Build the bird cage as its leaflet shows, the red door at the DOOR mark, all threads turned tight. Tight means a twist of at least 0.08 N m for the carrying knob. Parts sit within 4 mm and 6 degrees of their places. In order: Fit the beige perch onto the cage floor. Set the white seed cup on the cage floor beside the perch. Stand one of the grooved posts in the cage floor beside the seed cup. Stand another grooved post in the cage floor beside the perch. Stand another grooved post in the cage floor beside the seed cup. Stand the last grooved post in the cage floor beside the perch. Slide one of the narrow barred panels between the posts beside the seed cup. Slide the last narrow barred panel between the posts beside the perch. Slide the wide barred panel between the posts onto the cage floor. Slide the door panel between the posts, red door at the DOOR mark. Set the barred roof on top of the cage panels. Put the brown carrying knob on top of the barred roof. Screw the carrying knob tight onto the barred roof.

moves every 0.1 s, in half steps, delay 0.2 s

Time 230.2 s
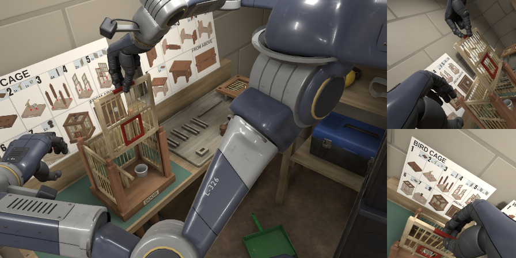C537 R452586409485599494429493570001t515538624i524553626m506553625r491541559l479539554e517550461 L420609370505582557493557418035t515478624i521429626m504429626r487428622l472426609e485596305

R504510500
R504510500
R504510500
R504510500e502498500
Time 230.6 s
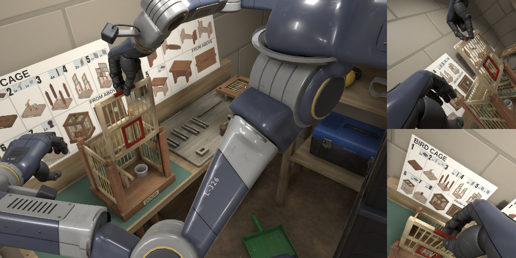C537 R452589409485599494429493570001t515538624i524553626m506553625r491541559l479539554e517552461 L420609370505582557493557418035t515478624i521429626m504429626r487428622l472426609e485596305

R504508500
R504504502
R504504502
hold
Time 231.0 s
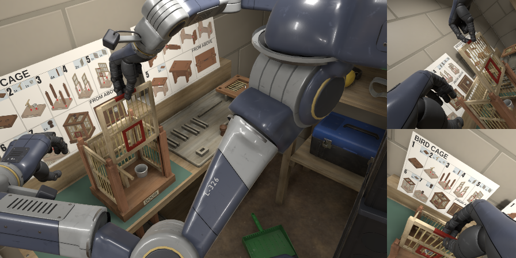C537 R452591409485599494429493570001t515538624i524553626m506553625r491541559l479539554e517552461 L420609370505582557493557418035t515478624i521429626m504429626r487428622l472426609e485596305

hold
R504500500
R504508500
R504522500
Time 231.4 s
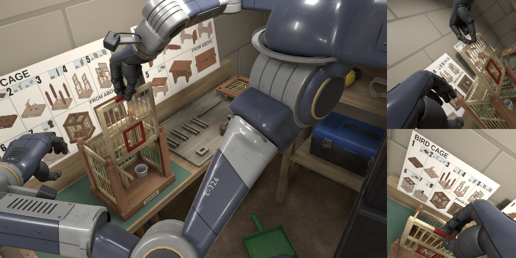C537 R452592409485599494429493570001t515538624i524553626m506553625r491541559l479539554e517552462 L420609370505582557493557418035t515478624i521429626m504429626r487428622l472426609e485596305

R502538500
R502552500
R504566500e502530500
R504576500
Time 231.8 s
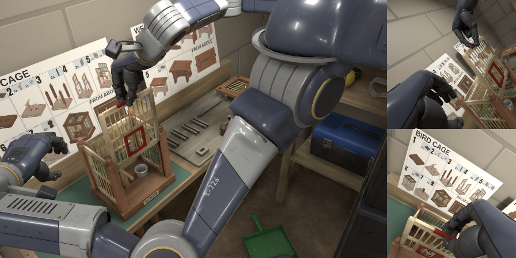C537 R452597409485599494429493570001t515538624i524553626m506553625r491541559l479539554e517555462 L420609370505582557493557418035t515478624i521429626m504429626r487428622l472426609e485596305

R504578500
R502578498500500502500
R502576498e503536490
R504572500e503526492
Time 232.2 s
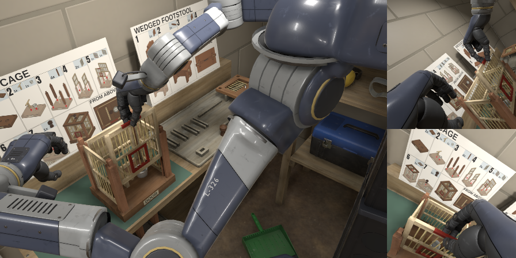C537 R452613409485599494429493570001t515538624i524553626m506553625r491541559l479539554e518563461 L420609370505582557493557418035t515478624i521429626m504429626r487428622l472426609e485597305

R504558500e503524492
R504544500
R504528500
R504518500
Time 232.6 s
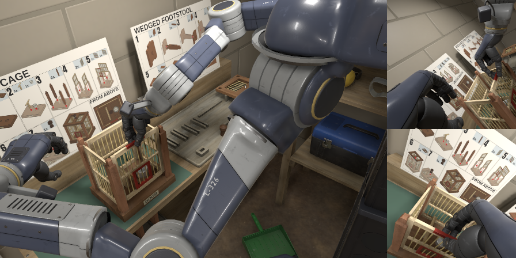C537 R452629408484599494429493570001t515538624i524553626m506553625r491541559l479539554e519570460 L420609370505582557493557418035t515478624i521429626m504429626r487428622l472426609e485596305

R502508500
hold
hold
Rt502515494i498492497m499493496l500499500
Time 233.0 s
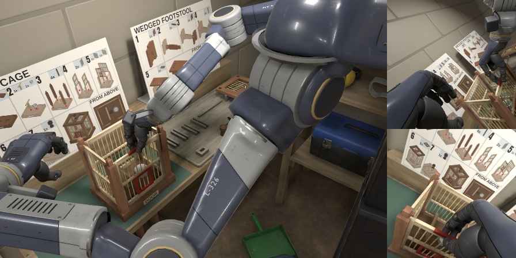C537 R452634408484599494429493570001t515538624i524553626m506553625r491541559l479539554e519573459 L420609370505582557493557418035t515478624i521429626m504429626r487428622l472426609e485596305

Rt501505498i499497499m500497499l500499500
Rt500499500i500501500m500501500l500501500
Rt500498500i500502500m500502500l500501500
Rt500497500i500504500m500504500
Rt500496500i500505500m500504500
Rt500494500i500509500m500508500r500500502l500500502
Rt500497500l500500503
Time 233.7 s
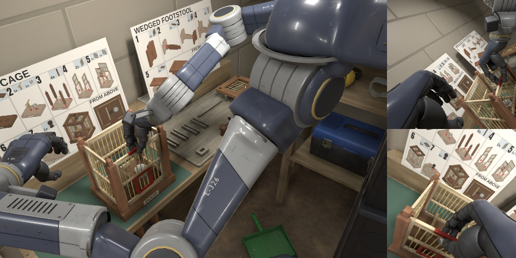C537 R452634408484599494429493570006t514535624i524555626m506556625r490541558l479539554e519573459 L420609370505582557493557418035t515478624i521429626m504429626r487428622l472426609e485596305

Rr499501504l500500503
Rt501500500r499500504l500501503
R504496500r500500503l501500502
R506488501r500500502l501500502
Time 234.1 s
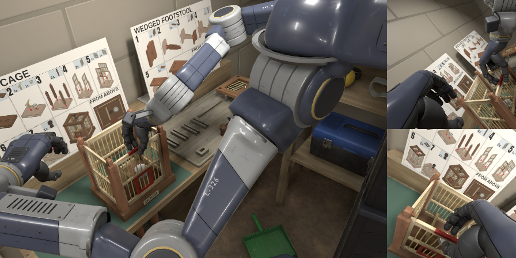C537 R452634408484599494429493570018t514530624i524563626m506563625r490541561l478539557e519573459 L420609370505582557493557418035t515478624i521429626m504429626r487428622l472426609e485596305

R508476503r500500502
R507462505l500500501
R510454503
R510460503r500499501
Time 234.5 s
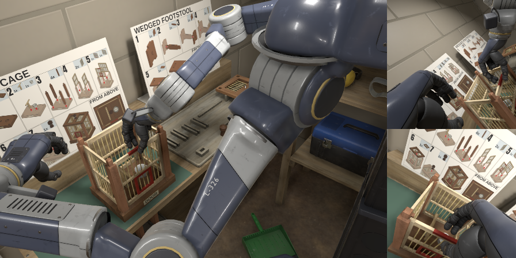C537 R453632408484599494429493570019t515530624i524564626m506564625r490541564l479539559e519572460 L420609370505582557493557418035t515478624i521429626m504429626r487428622l472426609e485596305

R508472503e496482502
R504484502502500500500
R504494500
hold
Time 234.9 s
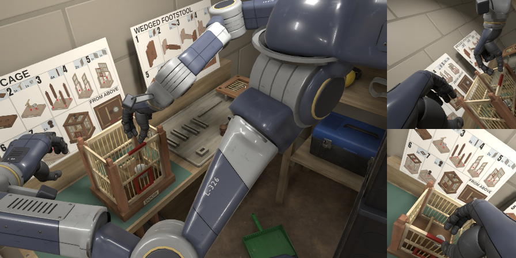C537 R454624409484599494429493570019t515530624i524564626m506564625r490540566l479539560e519568462 L420609370505582557493557418035t515478624i521429626m504429626r487428622l472426609e485596305

hold
Rt500499500i500502500m500499500
Rt500490502i499512502m499492494
Rt500475502i497526502m499482477
Rt500466500i494532499m500481460
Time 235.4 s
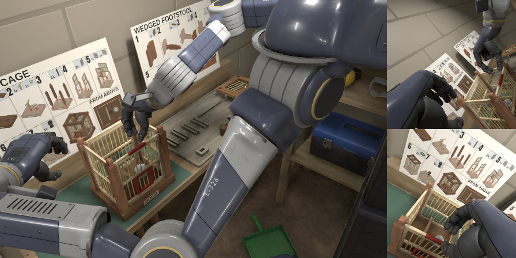C537 R454623409484599495429492570019t515530624i524564626m506563625r490540566l479539560e519568462 L420609370505582557493557418035t515478624i521429626m504429626r487428622l472426609e485596305

Rt500470498i494529496m501489459
Rt500480497i494518496m501498477
Rm500499491
Rt500496499m500501495
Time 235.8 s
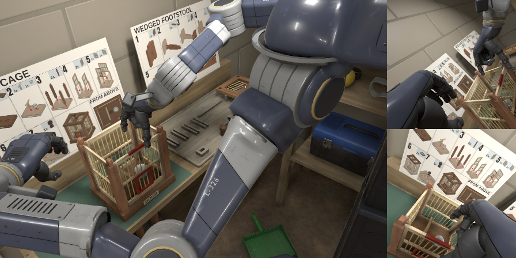C537 R454623409484599495429492570058t515498626i519598626m506543586r490540566l479539560e519568462 L420609370505582557493557418035t515478624i521429626m504429626r487428622l472426609e485596305

hold
R509498507t500512501i499492501
R518496520t500512501i499488501
R532494538500500498500t500514501i500488501
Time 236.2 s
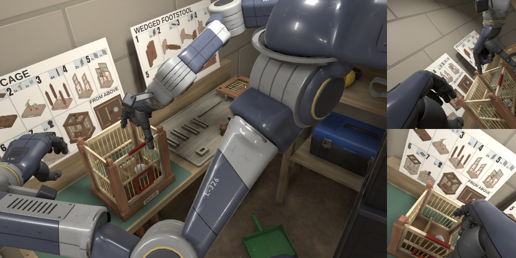C537 R454623409484599495429492570071t515488623i516604624m506544575r490540566l479539560e519568462 L420609370505582557493557418035t515478624i521429626m504429626r487428622l472426609e485596305

R547494558500500496500i500494499e529496560
R562492574500500496500i500492490e543492578
R570490587500498496500t500500497i500490485e557496583
R576490592501498494500t500504493i501490483e568492587
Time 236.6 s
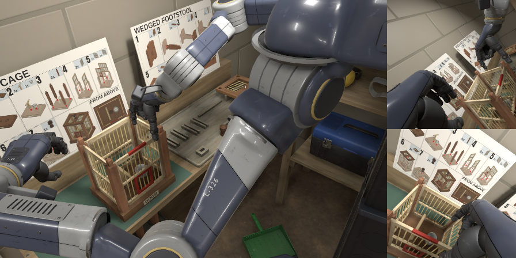C537 R460622417486599495429493570048t515504626i515590626m506544574r490540566l479539560e523568470 L420609370505582557493557418035t515478624i521429626m504429626r487428622l472426609e485597305

R576492592501500494500t500510486i501492490e577490584
R576490592501500494500t501511484i501497496e586488577
R576492592501498494500t501510488i501497499e596484572
R576492592501498494500t499501499i500497499e607484565
